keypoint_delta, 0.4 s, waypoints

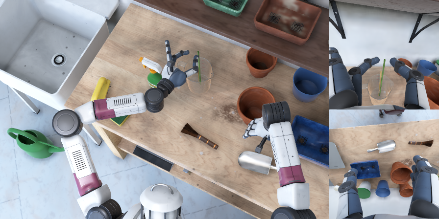R 200 1499 494, 0 100 0, -88 0 48, 126, tips 0 -75 145, 23 74 147, 0 74 147, -23 74 147. L -59 1502 836, 57 13 82, 82 -3 -57, 24, tips 0 23 144, 23 -101 131, 0 -18 146, -23 -101 131. Camera 2716, -10 92 38, 99 10 0

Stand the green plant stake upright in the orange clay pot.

R500500500 L513542508496503503504503498t500498501i500498498m500499501r500498498
